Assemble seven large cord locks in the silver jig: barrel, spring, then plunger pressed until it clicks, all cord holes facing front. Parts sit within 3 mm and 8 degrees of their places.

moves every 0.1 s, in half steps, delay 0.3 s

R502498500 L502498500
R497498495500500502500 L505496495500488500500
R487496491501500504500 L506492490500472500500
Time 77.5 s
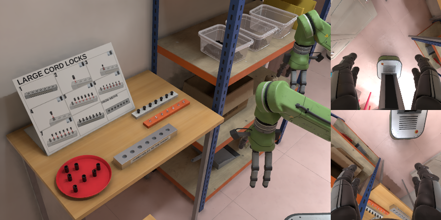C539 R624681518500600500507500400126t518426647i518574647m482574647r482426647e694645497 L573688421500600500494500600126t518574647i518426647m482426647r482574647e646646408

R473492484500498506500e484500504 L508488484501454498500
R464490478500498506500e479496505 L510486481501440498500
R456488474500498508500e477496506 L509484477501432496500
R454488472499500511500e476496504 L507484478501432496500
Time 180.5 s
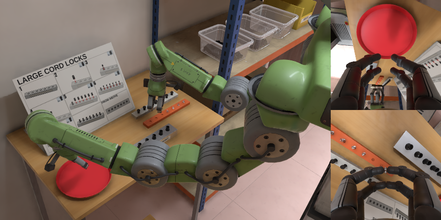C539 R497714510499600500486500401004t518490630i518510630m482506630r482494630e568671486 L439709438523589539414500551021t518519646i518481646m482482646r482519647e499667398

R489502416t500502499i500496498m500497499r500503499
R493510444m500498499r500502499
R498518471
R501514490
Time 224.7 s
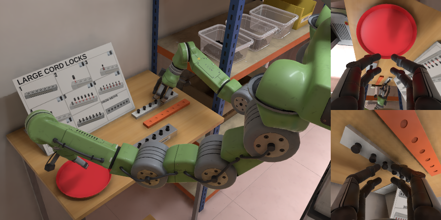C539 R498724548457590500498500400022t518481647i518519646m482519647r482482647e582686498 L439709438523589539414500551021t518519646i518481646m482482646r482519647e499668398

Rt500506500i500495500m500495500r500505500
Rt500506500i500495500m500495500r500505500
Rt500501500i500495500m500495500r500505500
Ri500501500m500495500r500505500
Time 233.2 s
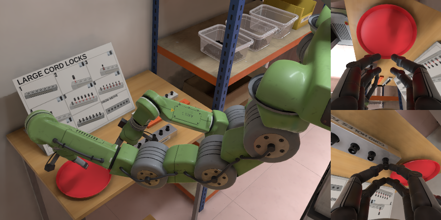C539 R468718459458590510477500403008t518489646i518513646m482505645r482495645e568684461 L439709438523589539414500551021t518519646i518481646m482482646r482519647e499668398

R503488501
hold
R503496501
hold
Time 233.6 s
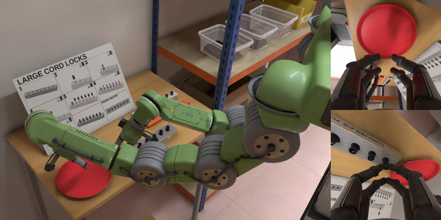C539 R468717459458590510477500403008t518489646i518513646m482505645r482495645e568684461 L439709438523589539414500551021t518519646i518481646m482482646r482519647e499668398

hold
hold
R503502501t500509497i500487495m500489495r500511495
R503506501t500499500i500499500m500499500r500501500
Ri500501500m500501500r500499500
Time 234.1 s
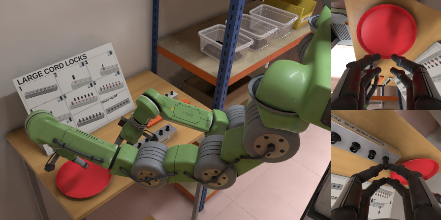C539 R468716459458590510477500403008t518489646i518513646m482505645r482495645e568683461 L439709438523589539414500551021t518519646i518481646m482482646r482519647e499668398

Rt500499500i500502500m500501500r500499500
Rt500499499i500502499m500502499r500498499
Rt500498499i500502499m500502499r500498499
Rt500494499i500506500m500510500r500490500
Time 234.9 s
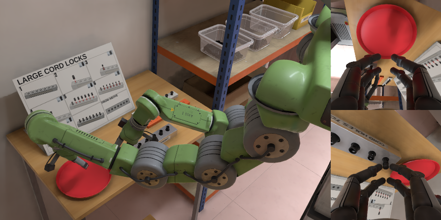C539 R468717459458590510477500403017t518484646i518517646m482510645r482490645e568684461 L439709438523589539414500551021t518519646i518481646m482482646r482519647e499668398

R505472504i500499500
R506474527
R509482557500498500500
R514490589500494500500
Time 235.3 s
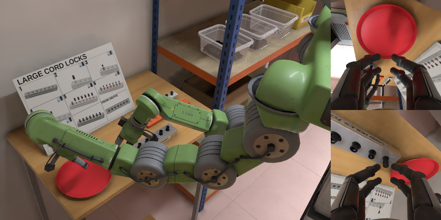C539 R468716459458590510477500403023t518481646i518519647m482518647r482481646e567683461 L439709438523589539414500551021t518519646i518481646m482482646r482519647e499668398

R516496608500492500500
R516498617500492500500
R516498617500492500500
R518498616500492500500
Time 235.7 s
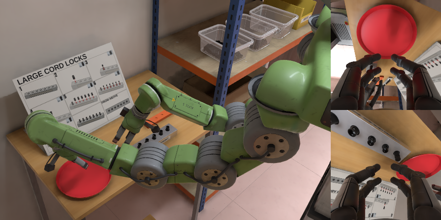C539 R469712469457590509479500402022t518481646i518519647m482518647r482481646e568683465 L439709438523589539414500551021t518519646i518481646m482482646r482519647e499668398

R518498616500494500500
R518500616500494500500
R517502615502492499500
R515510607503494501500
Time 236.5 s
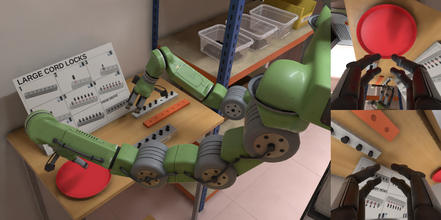C539 R474713517457590504490500401022t518481646i518519647m482518647r482481646e569681486 L439709438523589539414500551021t518519646i518481646m482482646r482519647e499668398

hold
hold
hold
hold
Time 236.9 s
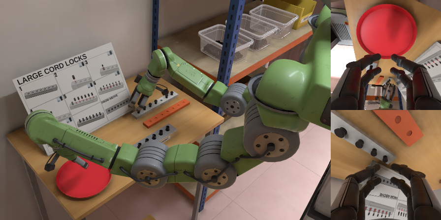C539 R475719525457590503492500400022t518481646i518519647m482518647r482481646e570681490 L439709438523589539414500551021t518519646i518481646m482482646r482519647e499668398

R506492499500508500500
R507486496500516500500
R510488494500526500500
R512494493500534500500
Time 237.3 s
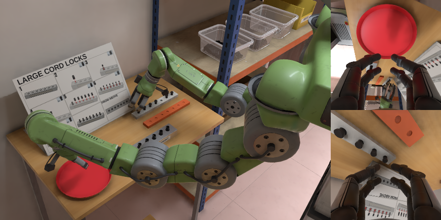C539 R475719525456590504491500400022t518481646i518519647m482518647r482481646e570681490 L439709438523589539414500551021t518519646i518481646m482482646r482519647e499668398

R512500493500538500500
R510498494500538500500
R508498498500538500500
R507498501500538500500
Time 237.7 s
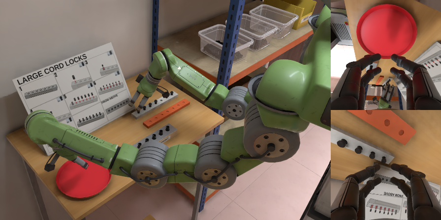C539 R477717524458590513471500404022t518481646i518519647m482518647r482481646e571683487 L439709438523589539414500551021t518519646i518481646m482482646r482519647e499668398

R505498502500538500500
R504498502500536500500
R504498502502536499500
R503498505502538499500
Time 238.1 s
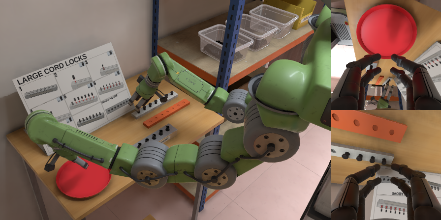C539 R478717524463590523446500416022t518481646i518519647m482518647r482481646e571684484 L439709438523589539414500551021t518519646i518481646m482482646r482519647e499668398

R503500505500538500500
R501500506500538500500
R501498506500538500500
R501496506500538500500
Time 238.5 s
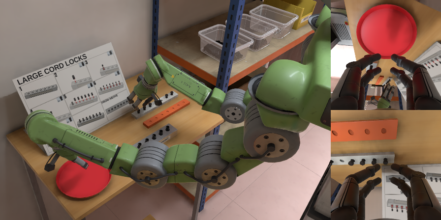C539 R478717525471590533425500434022t518481646i518519647m482518647r482481646e568682482 L439709438523589539414500551021t518519646i518481646m482482646r482519647e499668398

R501498506500536500500
R501498506500536500500
R501498506500538500500
R501498506500538500500
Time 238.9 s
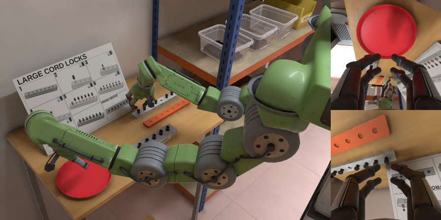C539 R478717526481590539410500457022t518481646i518519647m482518647r482481646e564679482 L439709438523589539414500551021t518519646i518481646m482482646r482519647e499668398

R502498503500534500500
R502500503500530500500
R502504503500522500500
R504510502500514500500
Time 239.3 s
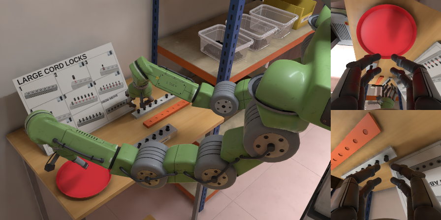C539 R478717528492590543402500482022t518481646i518519647m482518647r482481646e558674482 L439709438523589539414500551021t518519646i518481646m482482646r482519647e499668398

R504508500
hold
hold
hold
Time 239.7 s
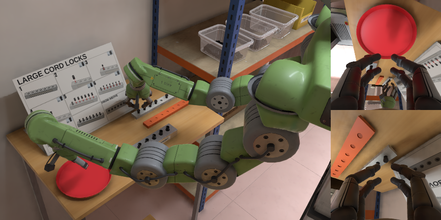C539 R478719528499590543400500497022t518481646i518519647m482518647r482481646e554671482 L439709438523589539414500551021t518519646i518481646m482482646r482519647e499668398

hold
R501508502500494500500
R501518502500486500500
R503524501
R503522501
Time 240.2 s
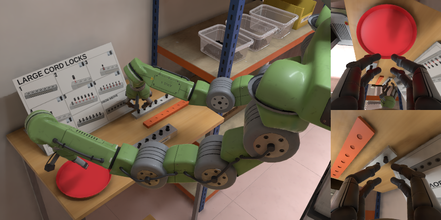C539 R478719528498590543400500496022t518481646i518519647m482518647r482481646e554671482 L439709438523589539414500551021t518519646i518481646m482482646r482519647e499668398

R503514501501498502500
hold
R503500498
hold
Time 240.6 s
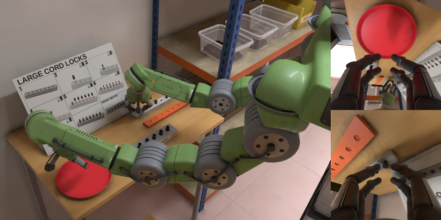C539 R478724528496590543400501490022t518481646i518519647m482518647r482481646e556672482 L439709438523589539414500551021t518519646i518481646m482482646r482519647e499668398

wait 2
Rt500504500i500495500m500495500r500504500
hold
Rt500504500i500495500m500495500r500504500
Rt500504500i500495500m500495500r500504500
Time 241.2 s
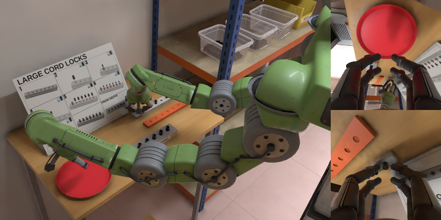C539 R478725528495590544401500489022t518481646i518519647m482518647r482481646e556673482 L439709438523589539414500551021t518519646i518481646m482482646r482519647e499668398

Rt500504500i500495500m500495500r500504500
Rt500499500i500499500m500495500r500504500
Rm500495500r500504500
Rm500495500r500504500
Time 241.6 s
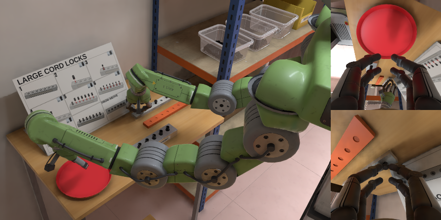C539 R478725528495590544401500489013t518486646i518514647m482513647r482486646e556673482 L439709438523589539414500551021t518519646i518481646m482482646r482519647e499668398

Rr500504500
Rm500497499r500505500
Rr500505500
Rt500506498i500490496m500490495r500508496
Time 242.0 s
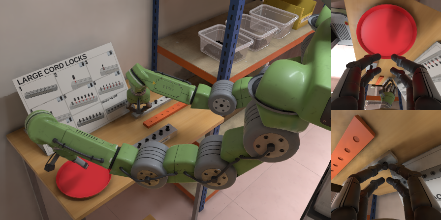C539 R478725528495590544401500489013t518484646i518513647m482507647r482490646e556673482 L439709438523589539414500551021t518519646i518481646m482482646r482519647e499668398

Rt500513495i500481491m500481490r500517490
Rt500517492i500475487m500474485r500523486
Ri500477488
Rt500516493
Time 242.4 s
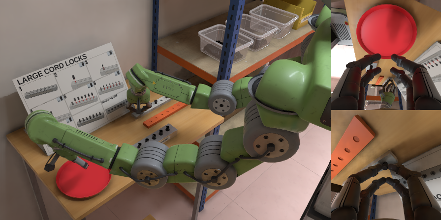C539 R478725528495590544401500489010t518486646i518511646m482505646r482494646e556673482 L439709438523589539414500551021t518519646i518481646m482482646r482519647e499668398

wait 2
R503486501
R504472500
R503450494
R502436483
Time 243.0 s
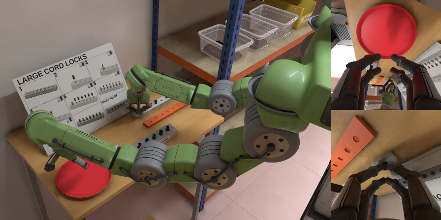C539 R478725528495590544401500489008t518487646i518510646m482504646r482494646e556673482 L439709438523589539414500551021t518519646i518481646m482482646r482519647e499668398

R500432452
R503444420
R501466396
R500488387499502498500
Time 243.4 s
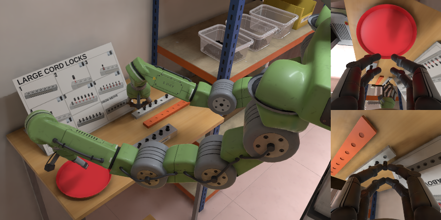C539 R478716526495590544401500489008t518487646i518510646m482504646r482494646e556672481 L439709438523589539414500551021t518519646i518481646m482482646r482519647e499668398

R498498384
R499500385
R500500387
R502500386
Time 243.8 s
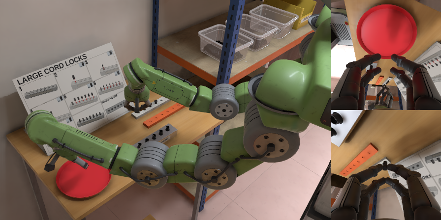C539 R478708507495590544401499489008t518487646i518510646m482504646r482494646e556672472 L439709438523589539414500551021t518519646i518481646m482482646r482519647e499668398

R501498392
R501500405
R501508433
R502518462
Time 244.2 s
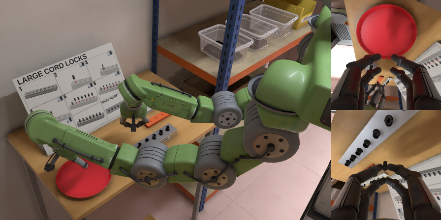C539 R477708483496590544401500490008t518487646i518510646m482504646r482494646e555671461 L439709438523589539414500551021t518519646i518481646m482482646r482519647e499668398

R502514487
R503504498
hold
hold
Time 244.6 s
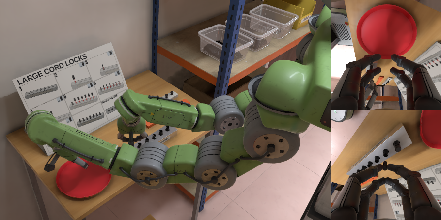C539 R477710468496590544400500490008t518487646i518510646m482504646r482494646e554670455 L439709438523589539414500551021t518519646i518481646m482482646r482519647e499668398

hold
R503512498500502500500
R502524496
R503526498
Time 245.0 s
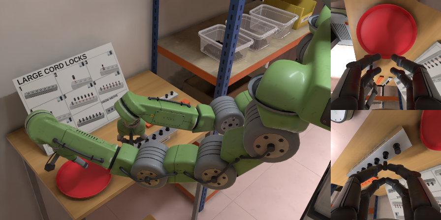C539 R477711468496590543400500490008t518487646i518510646m482504646r482494646e555670454 L439709438523589539414500551021t518519646i518481646m482482646r482519647e499668398

R502518499
R503510501
hold
hold
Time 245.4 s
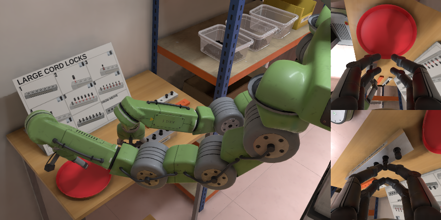C539 R477716467497590543400501491008t518487646i518510646m482504646r482494646e555671454 L439709438523589539414500551021t518519646i518481646m482482646r482519647e499668398

R503504501
R503510501
R504512500
R504508500
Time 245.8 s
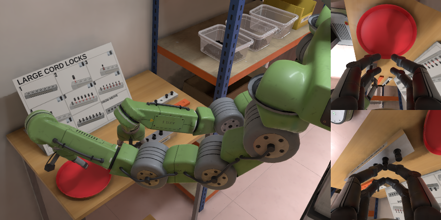C539 R477717467496590543400500491008t518487646i518510646m482504646r482494646e555671454 L439709438523589539414500551021t518519646i518481646m482482646r482519647e499668398

R505508502i500478490
R504504502
R504496502
R504488502
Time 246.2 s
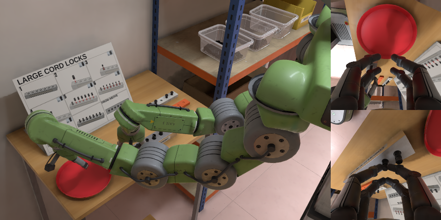C539 R477718467496590543400500491007t518487646i518510645m482504646r482494646e555672454 L439709438523589539414500551021t518519646i518481646m482482646r482519647e499668398

hold
R504492500
hold
hold
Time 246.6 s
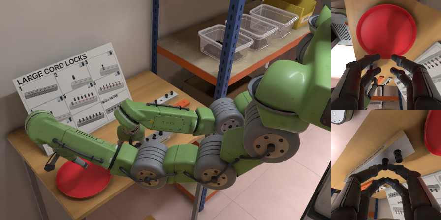C539 R477717467496590543400500491008t518487646i518510646m482504646r482494646e555672454 L439709438523589539414500551021t518519646i518481646m482482646r482519647e499668398

R503498501
hold
hold
hold
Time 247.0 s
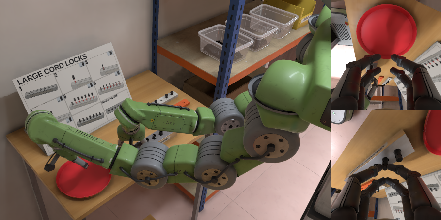C539 R477717467496590543400500491008t518487646i518510646m482504646r482494646e555672454 L439709438523589539414500551021t518519646i518481646m482482646r482519647e499668398

R503502501t500508496i500488495m500488494r500512494
R503506501t500501500i500499500m500499500r500501500
Rt500499500i500501500m500501500r500499500
Rt500499500i500501500m500501500r500499500
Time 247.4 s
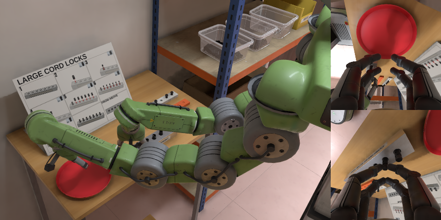C539 R477717467496590543400500491008t518487646i518510646m482504646r482494646e555672454 L439709438523589539414500551021t518519646i518481646m482482646r482519647e499668398

Rt500498499i500502499m500502499r500499499
Rt500498499i500502499m500502499r500498499
Rt500494500i500507500m500510500r500491500
Rt500495501i500506501m500511501r500490501
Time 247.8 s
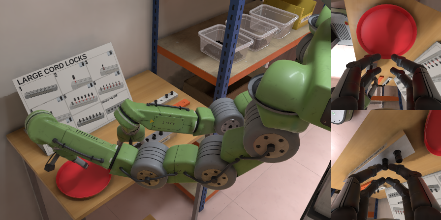C539 R477718467496590543400500491012t518485646i518513647m482506647r482492646e555672454 L439709438523589539414500551021t518519646i518481646m482482646r482519647e499668398

R504494500t500498501m500510501
R504490500t500501500i500501500
R503480501t500502500
R505472504500502500500
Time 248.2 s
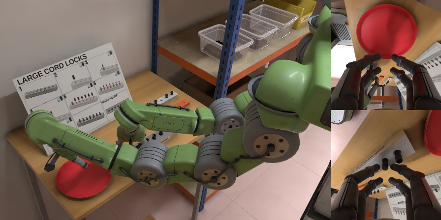C539 R477718467496590543400500491023t518479646i518518647m482515646r482484646e555672454 L439709438523589539414500551021t518519646i518481646m482482646r482519647e499668398

R511474524500506500500
R520482548500510500500
R532490576500514500500
R537494594500518500500
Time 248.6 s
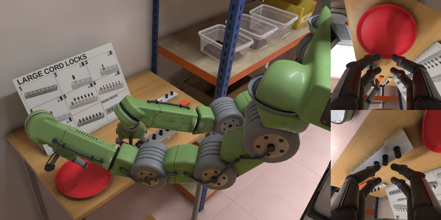C539 R477714468497590543400500492021t518481646i518519646m482519647r482482647e555671454 L439709438523589539414500551021t518519646i518481646m482482646r482519647e499668398

R539498602500520500500
R540498604502520499500
R539498602502520499500
R539498602502520499500
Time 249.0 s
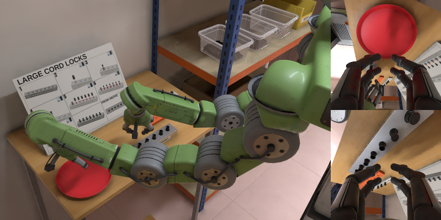C539 R483712484501590543400500502021t518481646i518519646m482519647r482481647e557674461 L439709438523589539414500551021t518519646i518481646m482482646r482519647e499668398

R539500602500520500500
R540498604500518500500
R541498601500518500500
R541498601502520499500
